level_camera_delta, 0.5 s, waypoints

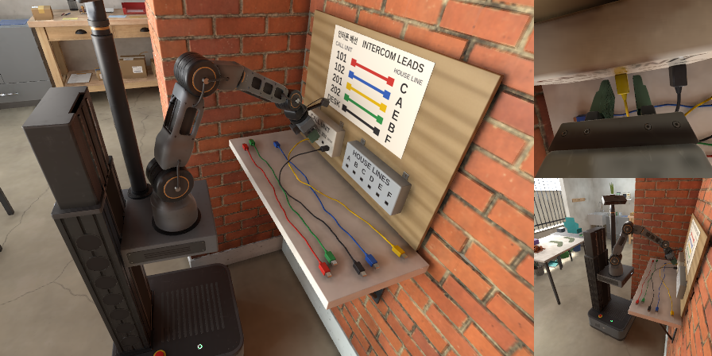R 192 564 1044, 55 80 23, 38 0 -93, 32. Base. Camera 679, 3 59 80, 100 -5 0

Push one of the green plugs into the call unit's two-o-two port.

R473475495500500499492 B500500500
